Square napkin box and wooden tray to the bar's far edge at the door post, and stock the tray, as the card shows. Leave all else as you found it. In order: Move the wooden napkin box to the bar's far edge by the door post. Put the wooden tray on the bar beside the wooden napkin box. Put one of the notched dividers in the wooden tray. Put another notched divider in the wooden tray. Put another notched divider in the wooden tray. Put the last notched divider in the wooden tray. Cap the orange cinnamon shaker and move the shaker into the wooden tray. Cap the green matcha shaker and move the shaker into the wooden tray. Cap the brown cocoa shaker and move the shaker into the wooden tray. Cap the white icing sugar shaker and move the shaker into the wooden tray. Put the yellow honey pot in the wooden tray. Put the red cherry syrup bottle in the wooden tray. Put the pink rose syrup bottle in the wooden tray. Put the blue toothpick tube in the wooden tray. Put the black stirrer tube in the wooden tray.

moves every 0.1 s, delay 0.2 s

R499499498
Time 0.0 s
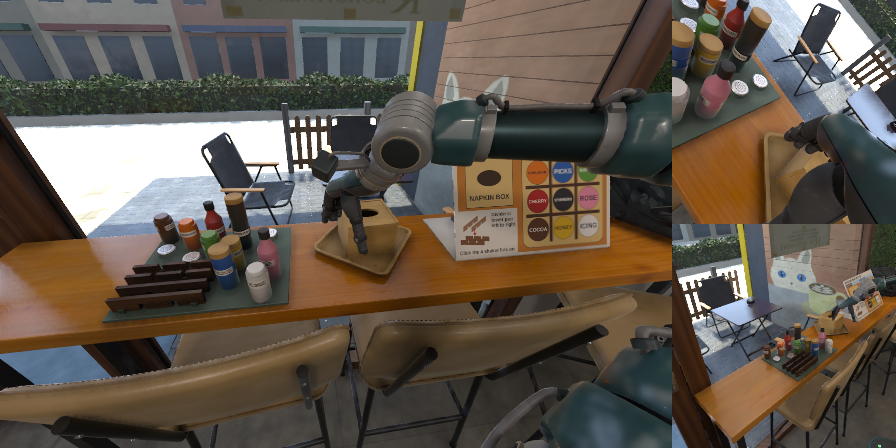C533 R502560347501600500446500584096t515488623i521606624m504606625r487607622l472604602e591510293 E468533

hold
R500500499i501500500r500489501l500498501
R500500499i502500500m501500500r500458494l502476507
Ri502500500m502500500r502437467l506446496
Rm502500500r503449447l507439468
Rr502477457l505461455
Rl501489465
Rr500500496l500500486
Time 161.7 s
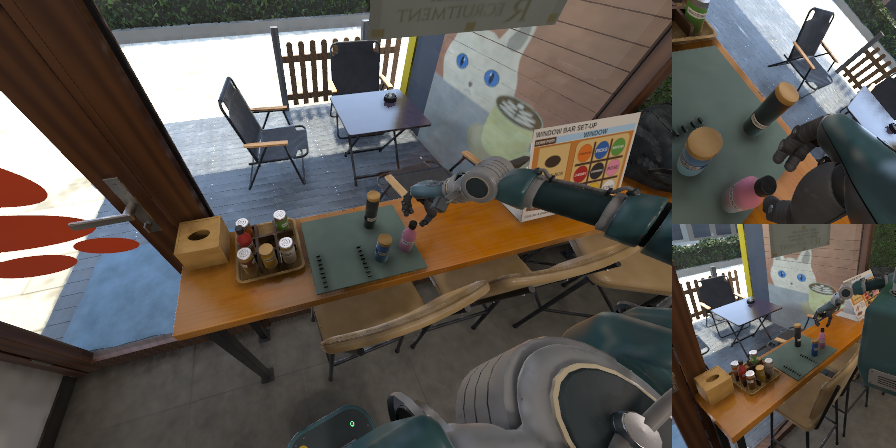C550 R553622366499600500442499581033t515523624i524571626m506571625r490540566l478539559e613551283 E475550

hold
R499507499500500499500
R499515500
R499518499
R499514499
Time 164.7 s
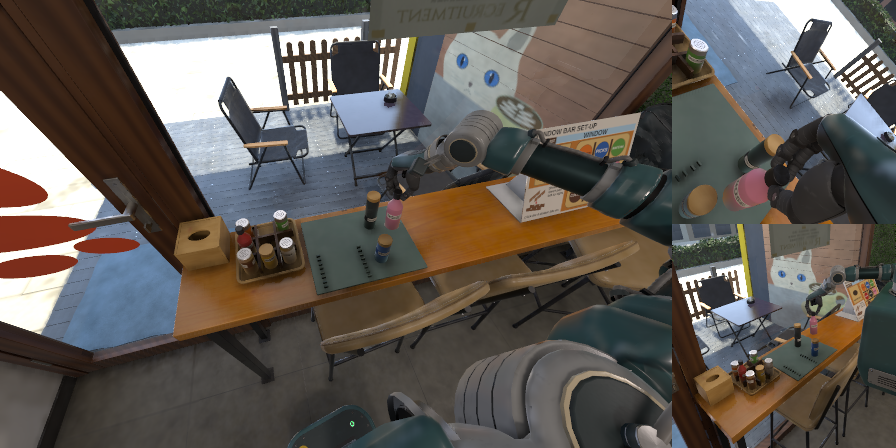C550 R535600367500600500442500582012t515534623i524563625m506558624r491541557l479540552e610550289 E475550

R446504500500500500500t502517494i498486495m500496498r499502499
R446507500t502516494
R446507501t503515495i497488496m500497499
R446507500t503514495
R447507500t503515495i497487496
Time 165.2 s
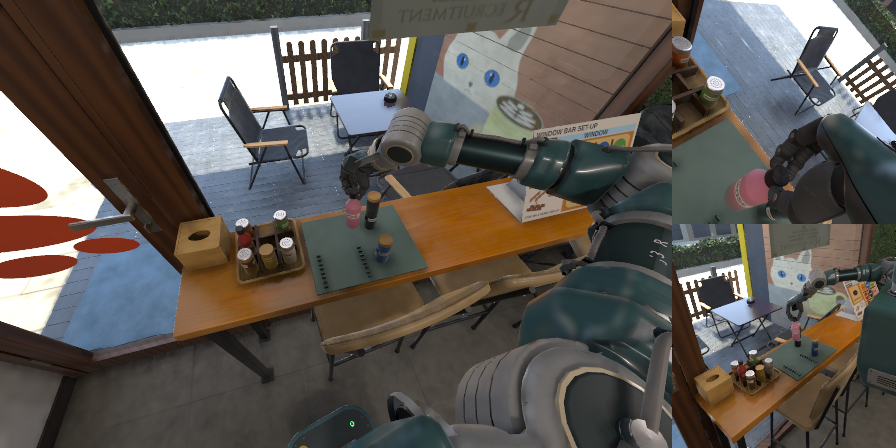C550 R507601368501600500442500582012t514534624i525563625m506559624r490543556l478542551e597549309 E475550

R447508500m500496498
R447510500
R447512500
R448514500
R453518500e455488519
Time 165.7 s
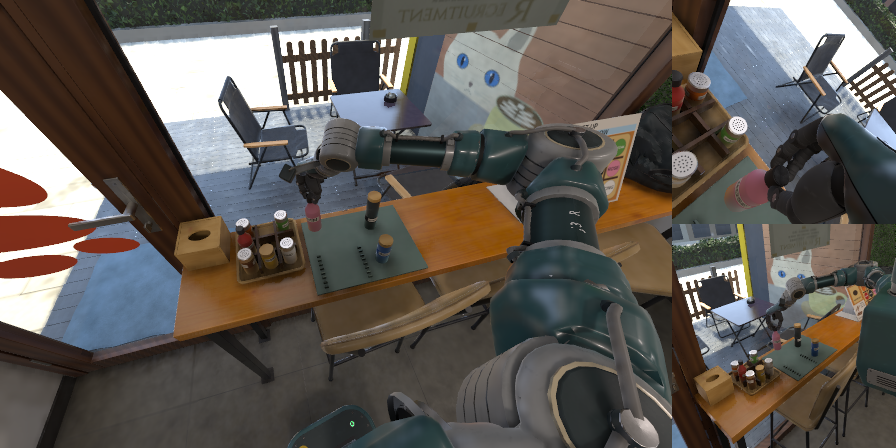C550 R483605369501600500442500582012t514534624i524563626m505559624r490543556l478542551e576551325 E475550

R460522500e460488514
R474520500
R487519498
R496510499
Ri498486495m501497499
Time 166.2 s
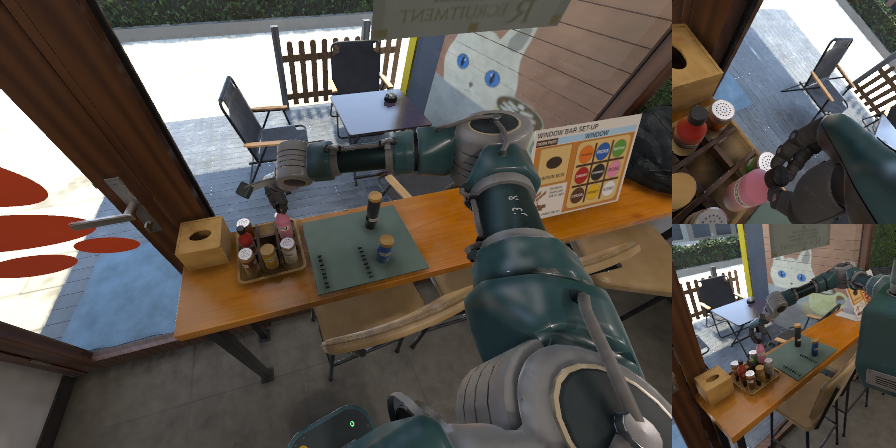C550 R461616369501600500442500582012t515534624i524563626m505559624r490543556l478542551e556550334 E475550

hold
hold
R500505497501500502500
R502512497502500503500
R503519498501500503500
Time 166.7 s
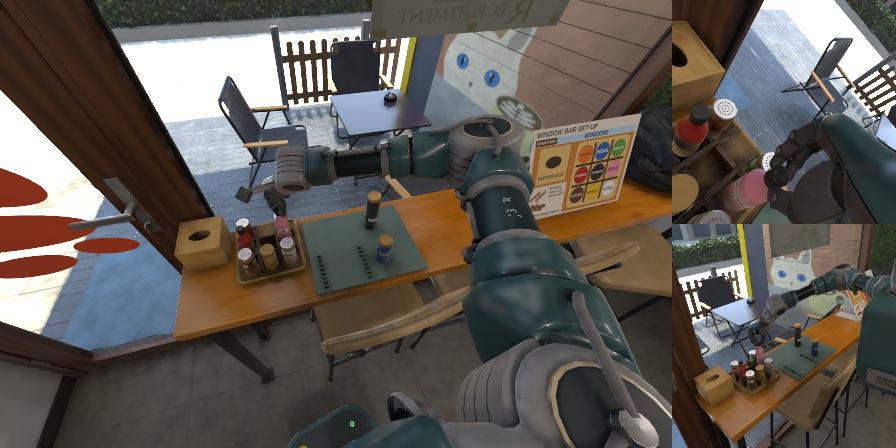C550 R460618370500600501443500582012t515533624i525563626m506559624r490543556l478542551e554552334 E475550

R501521499
R499519499t503514495m500498499
R499513498
R500506498
Rt503516495
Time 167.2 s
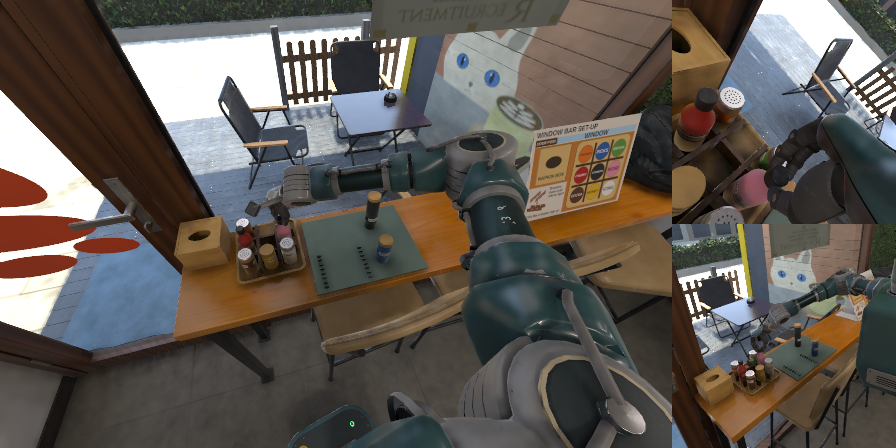C550 R460628370497600502443497582013t515533624i525563626m506559624r490543556l478542551e555558333 E475550

R500500498t503518494i496486495m500497499
Rt504519493i496485494m500496498
Rt503514496i497488496m500497499
Rt501505499i500496499m500499500
R500499499t500499500i501500500m500501500
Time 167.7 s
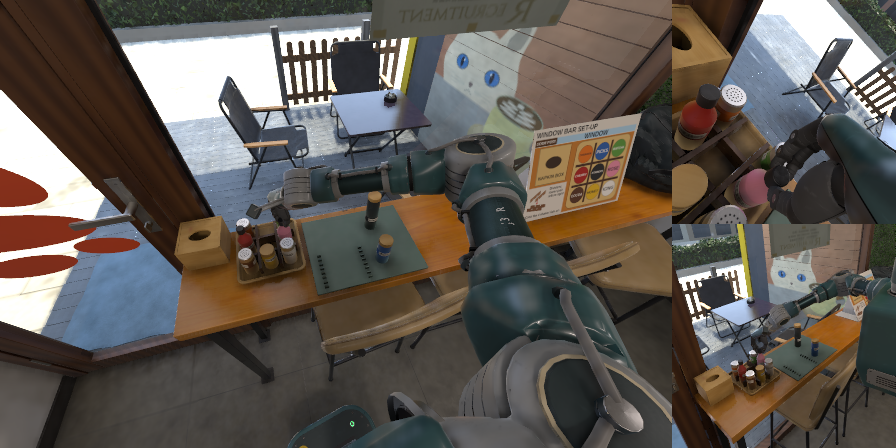C550 R461629370497600502443497582013t515533624i524563625m506559624r490543556l478542551e555559333 E475550

R500499499t500499500i501501500m500502500
R500497499t500498500i500502500m500503500
R500489498t500498500i500502500m500503500e500491501
R504481497t500494500i500505500m500507501r500499501l500499501
R519481495t500489500i500510500m500512501r500497503
R536487492500500499500t500486501i499513500m500515501r500498506l501498505
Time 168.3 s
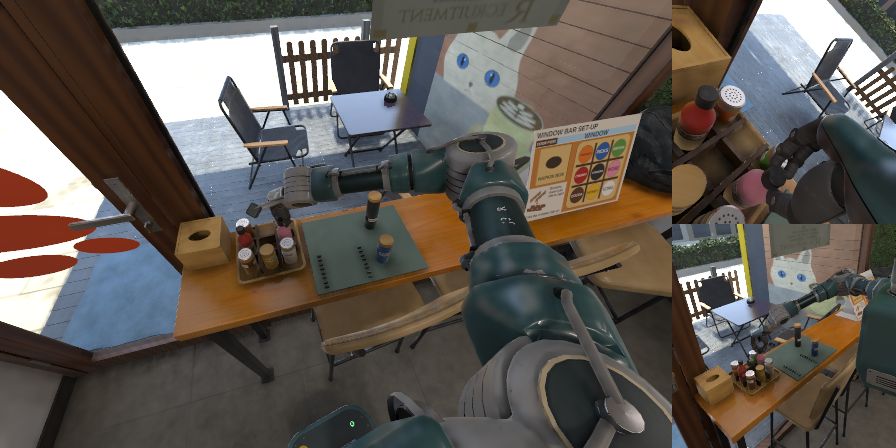C550 R461627370497600502443497582018t515530624i525565626m506562624r490543556l478542551e555557333 E475550

R548493490t500489500m500512500r500499504l501499504
R551497489r500500503l501498504
R551500489r500500502l500499504
R550500489499500499500r500500502l500500504e543495474
R550500489r500500502e540493472
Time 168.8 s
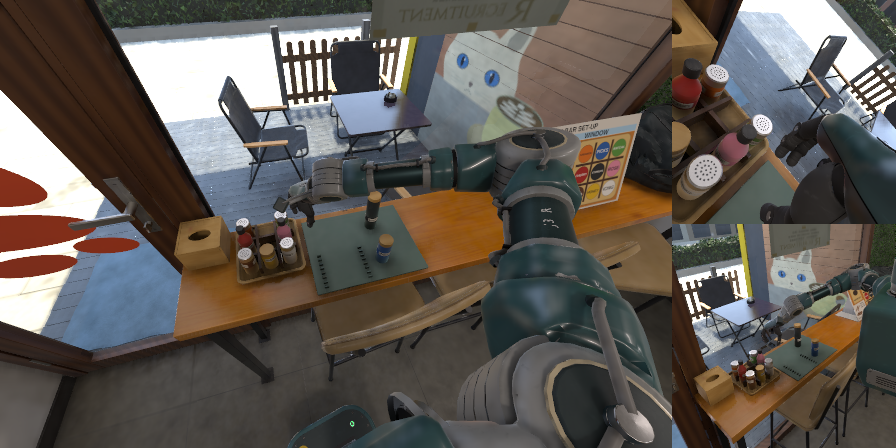C550 R476621367498600502443497582048t515516624i524579626m506578625r490540561l479540555e573554327 E475550

R550499489r500500502
R551500489499499499500r500500502
R551500489r500500502
R551500489500500499500
R550501489
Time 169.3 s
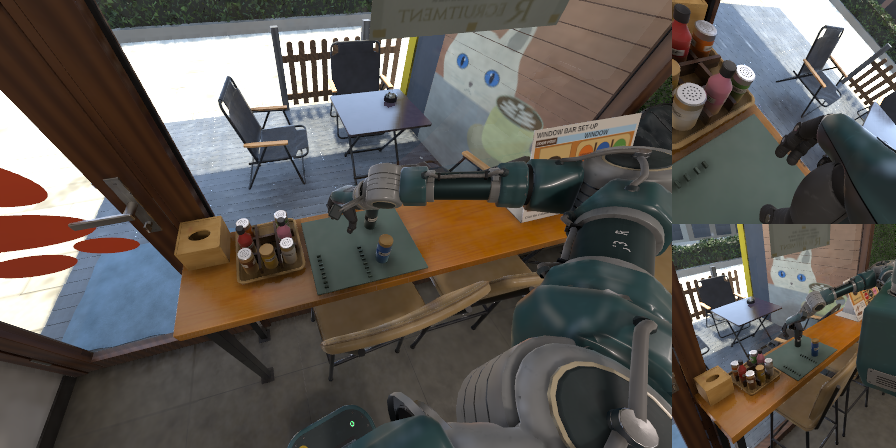C550 R503622362498600502443498582050t515515624i524579626m506579625r490540564l478539559e595551312 E475550

R547504490500500499500
R540509491499500499500
R526514494
R512516497
R503511499
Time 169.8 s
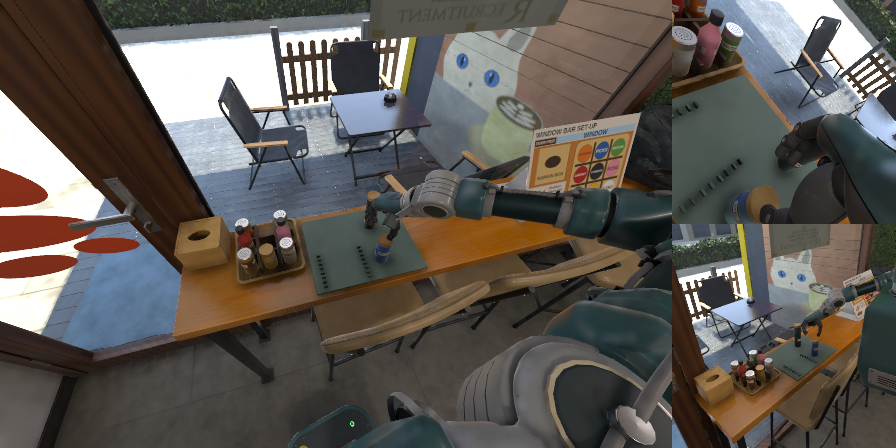C550 R530624357500600501442499581050t515514624i524579626m506579625r490540566l478539560e609551292 E475550

hold
hold
hold
R499507498
R499515498
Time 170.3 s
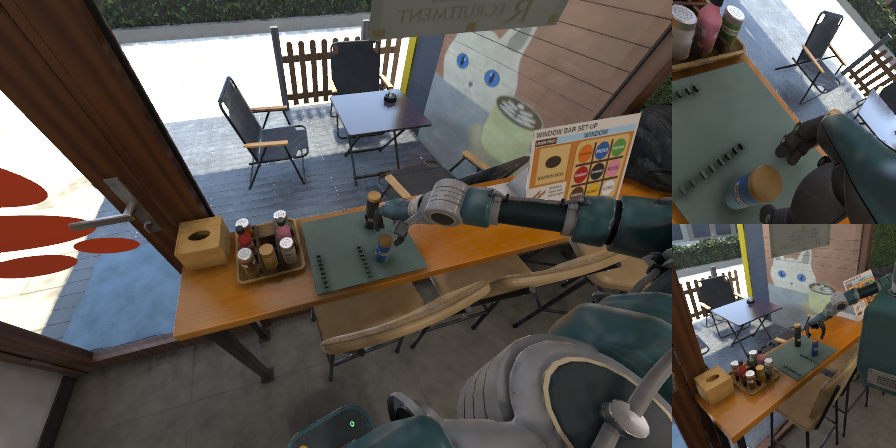C550 R534628357500600500442500582050t515514624i524579626m506579625r490540566l478539560e610551291 E475550

R499518498500500499500
R498514499
R499508498
hold
hold
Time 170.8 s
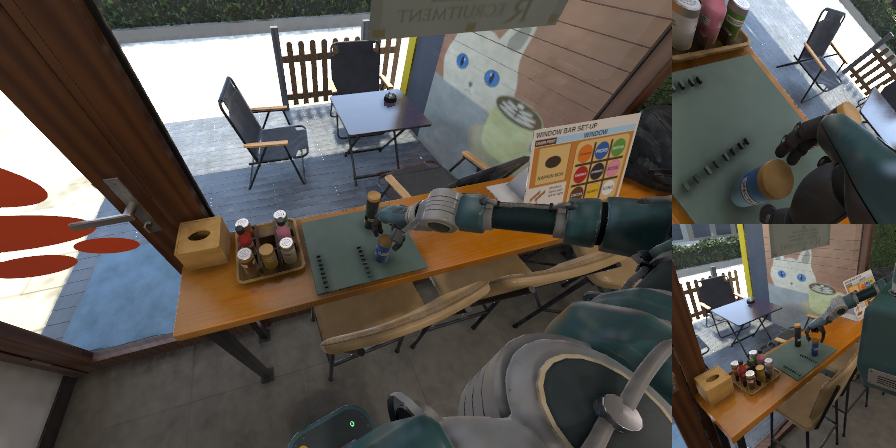C550 R533634357501600500442500582050t515514624i524579626m506579625r490540566l478539560e608552294 E475550

hold
Rt500503500i500497499m500498500
Rt500505500i500494499m500492500
Ri500495500m500490500
Rt500504500i500496500m500496500
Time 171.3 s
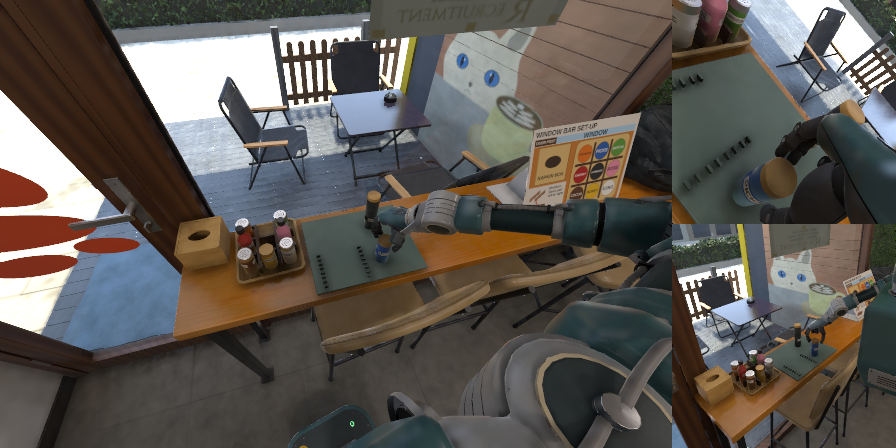C550 R533635357501600500442500582047t515516624i524578625m506578625r490540566l478539560e608552294 E475550

Rt500504500i500496500m500497500
Ri500496500
Rt500504500
Rt501507499m500497499
Rt502522495i499491498m500491497r500500497l501500498
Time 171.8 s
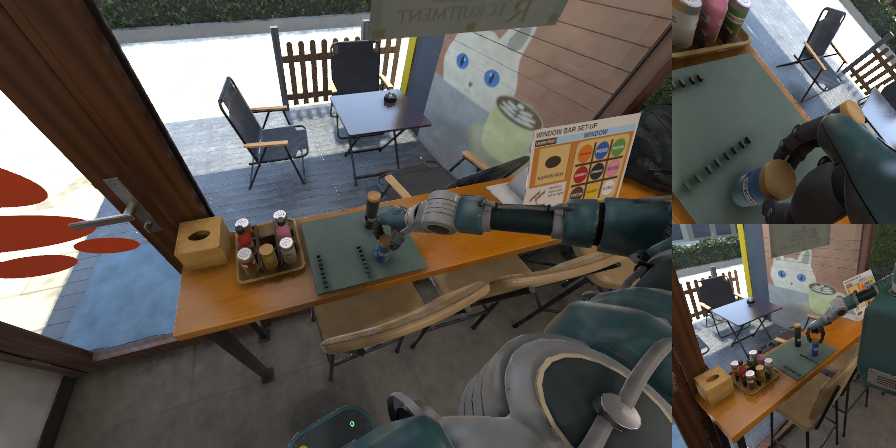C550 R533635357501600500442500582036t515520624i524572625m506571625r490540566l478539560e608552294 E475550

Rt504533488i498483495m499485494
R499498499t503530490r500500497l501500497
R499488499500501500500t503528491m499485495r500500497
R498474499500502500500t502524493i498484496m500487496l501500498
R492461500501506500500t502521494i498488497m500490497r500500497l500500498
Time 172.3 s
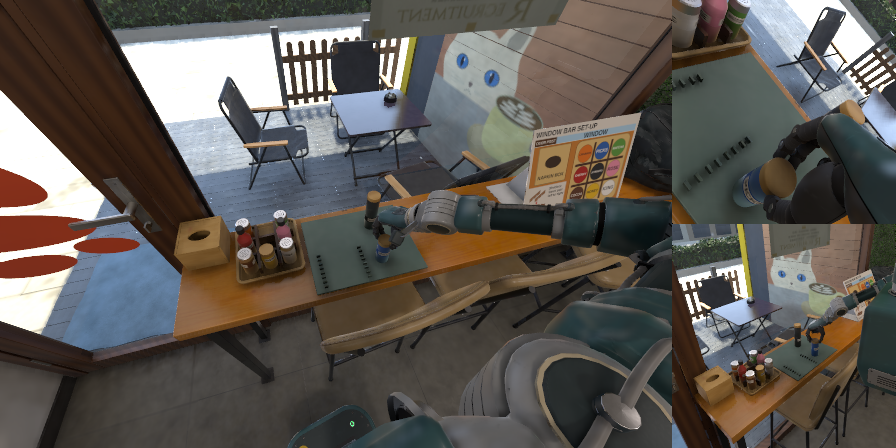C550 R533635357501600500442500582031t515524624i524572625m506569624r490540563l479539557e608552294 E475550

R484453502501511500500t501517496i498490498m501492498l500500498
R471454506500513500500t501512497i498492498m500494498r500501497l500500498
R460461508499513500500t501510498i499494499m500495499r500501497l500501498
R452470511499512500500t501508498m500496499l500501498
R449476512500511499500t501510498i499493499m500495499r500501498l500501498
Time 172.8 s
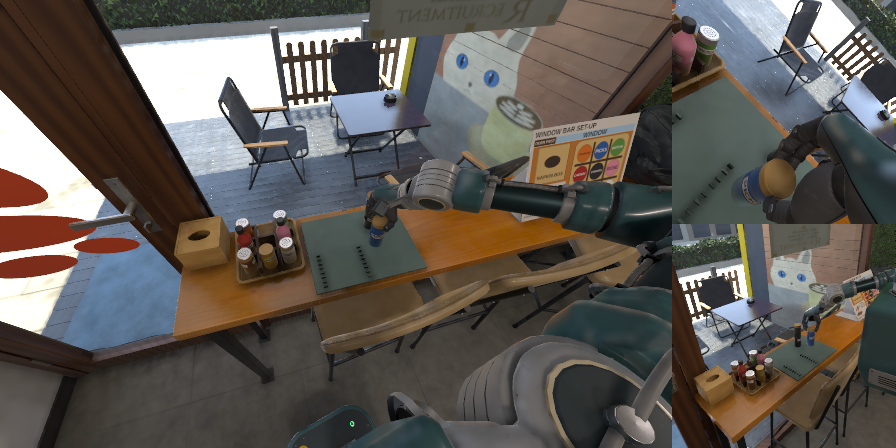C550 R525615359500600501456500590033t515523624i524571625m506569625r490540559l479540554e608551295 E475550

R447482512500510499500t501512497
R446485511501509500500t501515497i499491498m500493498r500501499l500501499
R445487511501509500500r500502499
R445489511501509500500
R444489512500509500500
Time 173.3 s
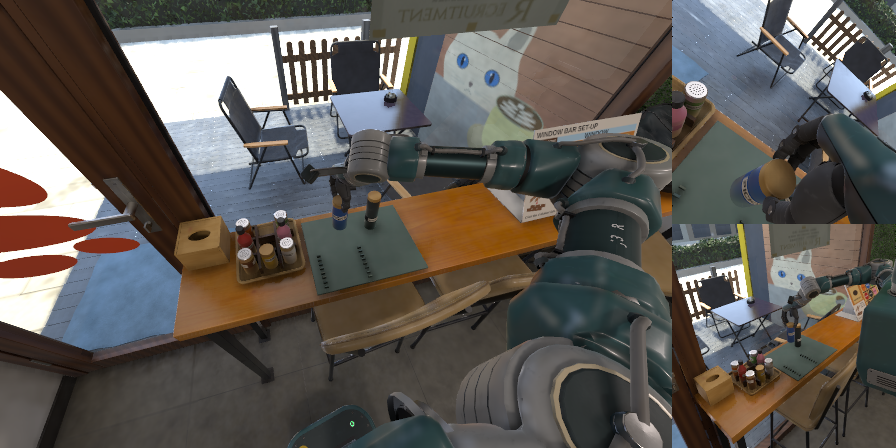C550 R499604365501600500473500596033t515522624i524571625m506569625r490542556l478541551e588550317 E475550

R445490512500510500500
R445491512500510500500
R445494511501510500500t501513497i498492498m500495498
R445501511501511500500
R446508511501512500500
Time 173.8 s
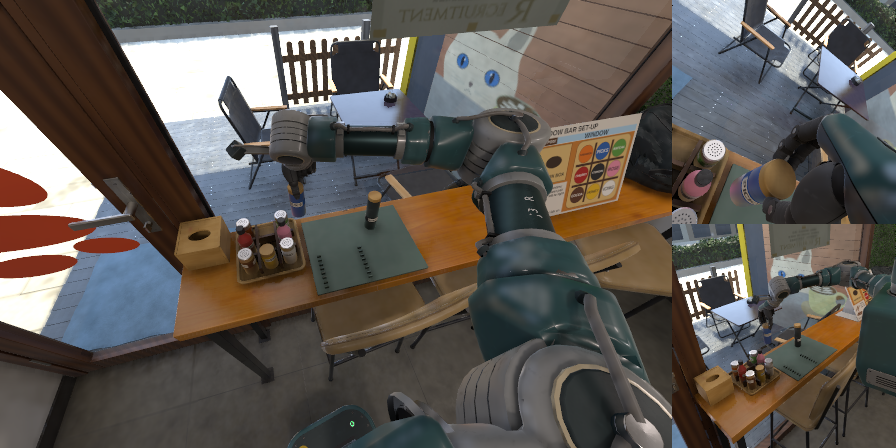C550 R471599372501600499491501600033t515522624i524571625m506569625r490543556l478542551e559549333 E475550

R451520511501514500500t501515497m500494498
R458531509501515500500t501517496i499491498e441494498
R471542506501514500500m500493498e452498495
R482542504501512501500e465514494
R492540500500509501500e477524495
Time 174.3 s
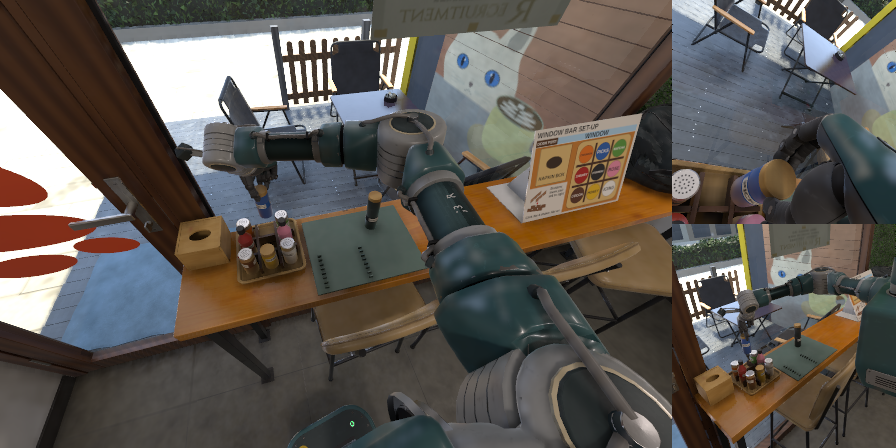C550 R446609377501600500515500599033t515522624i524571625m506569625r490543556l478542551e527551336 E475550

R498528499501506500500
R500513499501503500500
R500504498
Rt501516497m500494498
hold
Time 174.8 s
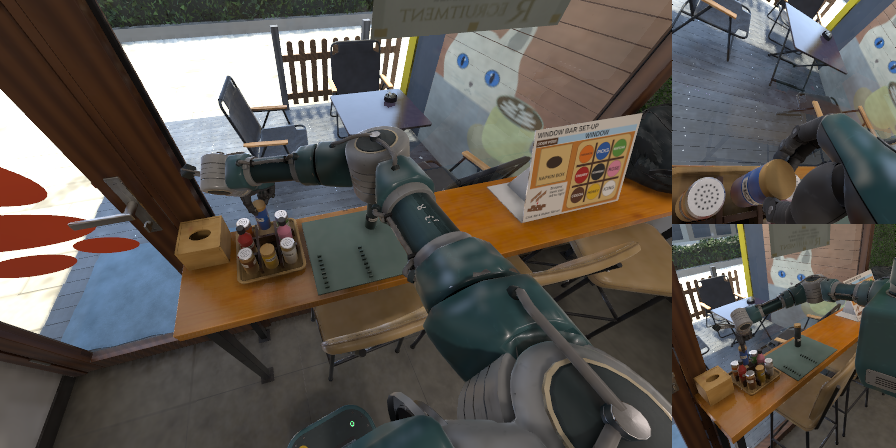C550 R443623379500600500527500596032t515522624i524571625m506569625r490543556l478542551e516557333 E475550

R499501498
R500508498500499499500
R500516497500499498500t501514497i499492498
R500521497t501513497m500495498
R499521498t501512498i499493499
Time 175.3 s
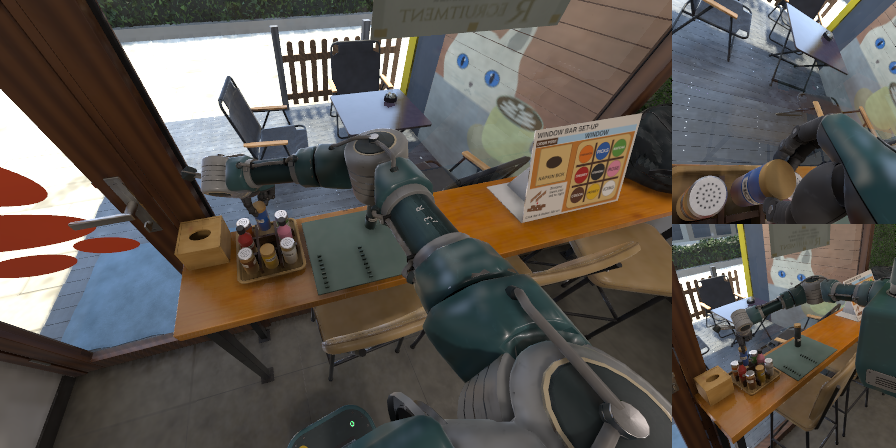C550 R443626378501600500526500597033t514522624i524571625m506569625r490543556l478542551e515558333 E475550

R499517499
R500512499
R500506498
Rt501512498m501496499
Rt501511498i499494499
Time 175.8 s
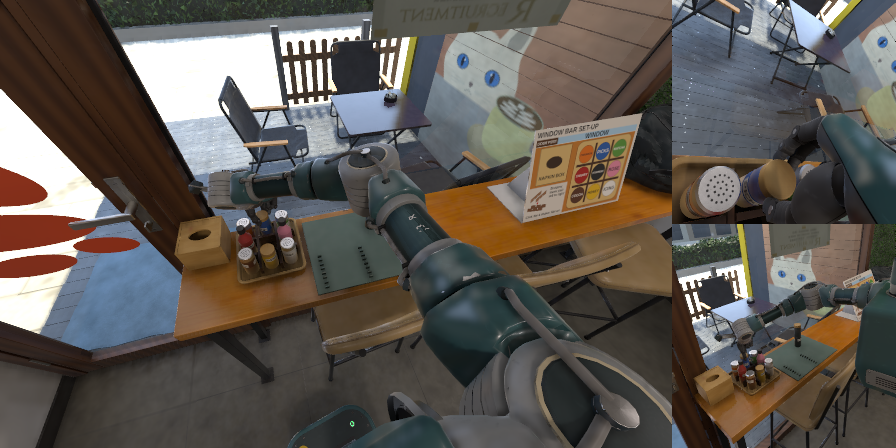C550 R443634379502600500526499597033t514522624i524571626m506569625r490543556l478542551e513563332 E475550

hold
Rt501508498i499496499m500497499
R500500498t500503500i500498500m500499500
Rt500499500i500501500m499500500
R500499498t500499500i500501500m500501500
R499498498t500498500i500502500m500502500
R500490498500498500500t500498500i500502500m500503500
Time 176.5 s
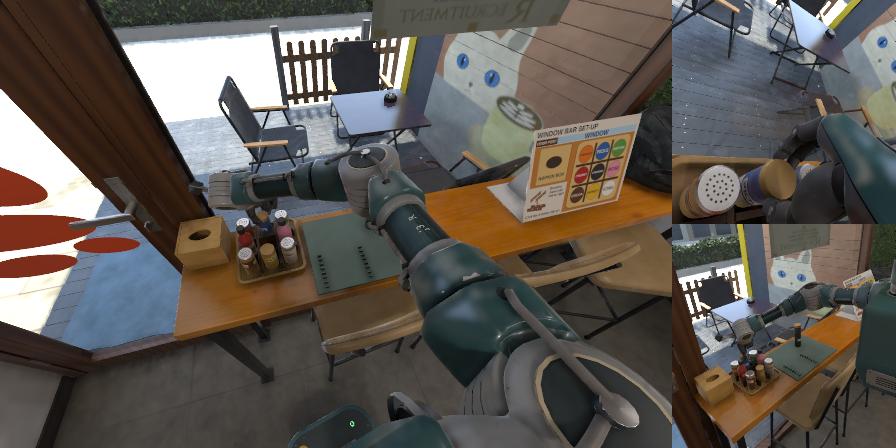C550 R443634379502600500526499597035t514521625i524572626m506570625r490543556l478542551e513564332 E475550

R503480499500495500500t500495500i500505500m500506500r500499501l500499501e509487504
R514472501500490500500t501494500i500506500m500507500r500499502l500499504e525480508
R527470502500485500500m500506500r500498506l500499503e541478510
R541473504500484500500t501498500r500499504l501499505e555481508
R550477505499485500500r500497504l501499504e563484503
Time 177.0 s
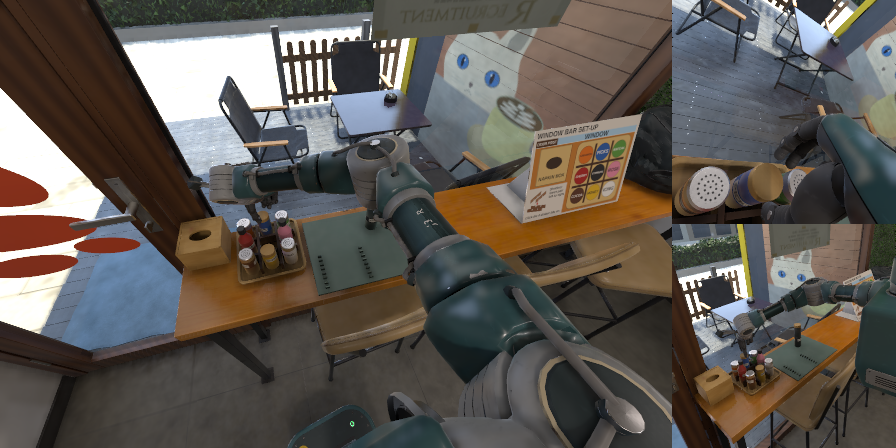C550 R445628379502600500518499598046t514516624i524577626m506576625r490542557l478541552e519559334 E475550

R554481505499487500500r500498503l501499504e563488498
R554485504500489500500r500499503e562490493
R554487505500489500500e559491489
R555489505499489500500r500501502l500500501e558494485
R556489506499488501500e558496480
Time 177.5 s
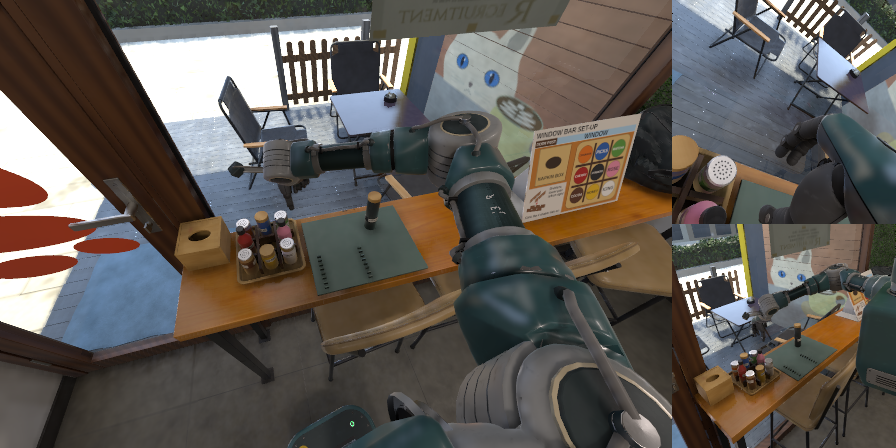C550 R470617382502600501493499600050t515514624i524579626m506579625r491539564l479539559e549551335 E475550

R556490506500488501500
R556491505500489500500
R556492505500489500500
R556494505500488500500
R555498505500487500500
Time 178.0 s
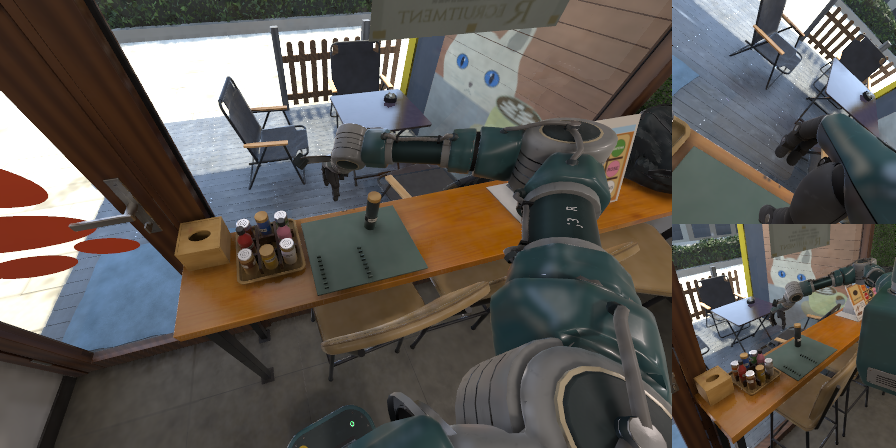C550 R499613385501600500473500596050t515514624i524579626m506579625r491540565l479539560e578549324 E475550

R548505505500485500500
R539512504500484500500
R523514502500486500500
R510512500500490500500
R502507499
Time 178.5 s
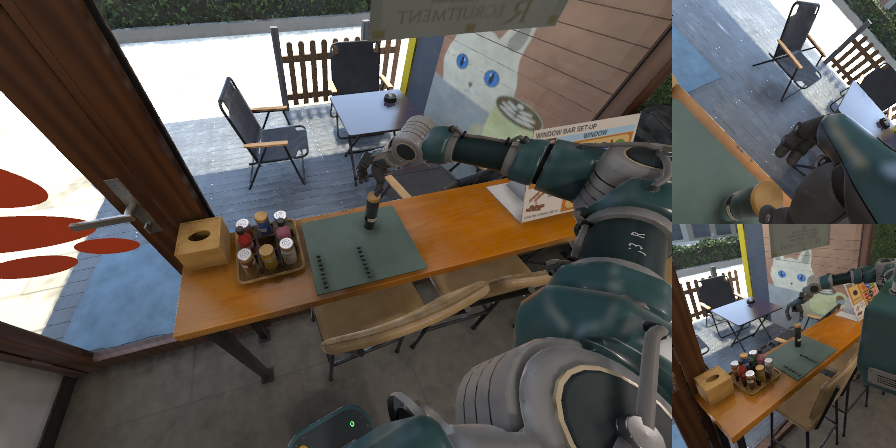C550 R524614389500600500450500586050t515514624i524579626m506579625r491540565l479539560e594550312 E475550

R500502498
hold
hold
hold
hold
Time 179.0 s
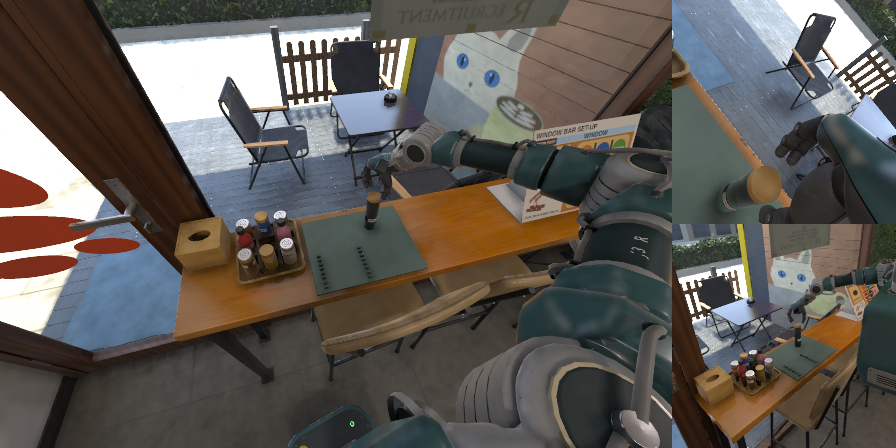C550 R527617389500600500442500582050t515514624i524579626m506579625r491540565l479539560e596551310 E475550

R499508498e499499502
R499515497501500501500e499499502
R499517498e498501502
R499513498e498505501
R499508498e499503501
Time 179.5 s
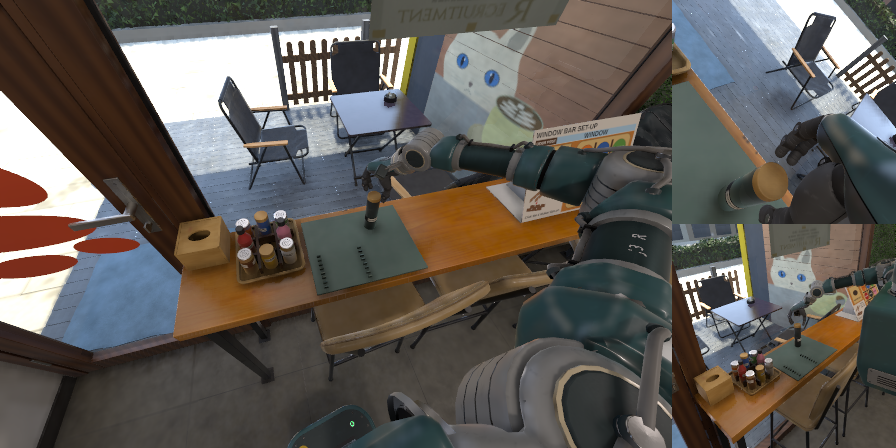C550 R527621389500600500442499582050t515514624i524579626m506579625r491540565l479539560e595550311 E475550

hold
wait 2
Rt500506500i500494500m500495500
Rt500510500
Rt500505500i500494500m500495500
Rt500504500i500494500m500495500
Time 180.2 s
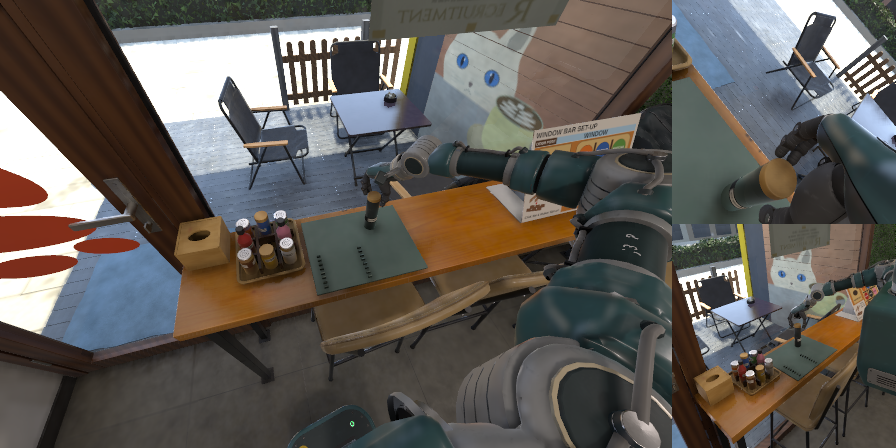C550 R527624389499600501442499582048t515515625i524578626m506578625r491540565l479539560e595551311 E475550

Rt500500499i500498500m500498500
Rt501514497i499493498m500494498r500500499l500500499
Rt502527492i498487496m500490496r500500497l501500497
Rt503531490i498484495m500487495
R499493498t503525493i498485497m500490497r500500497l501501497
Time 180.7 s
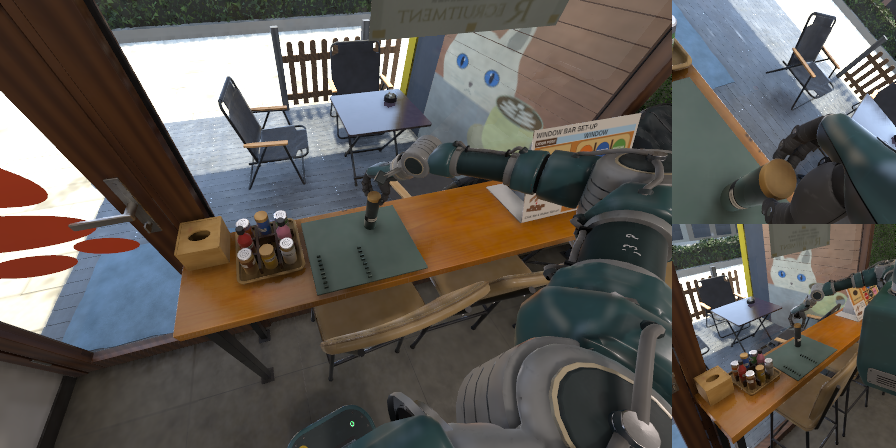C550 R527624389499600501442499582035t515522624i524572626m506571625r491540565l479539559e595551311 E475550

R499482498t503521494i498486497m500491497r500500497l501500497
R494470497t503520495i498487497m499492498
R484461494t503517496i498489497m499493498r499500497l500500498
R472461490r499500497l500500498
R460467487m500494498l500500498
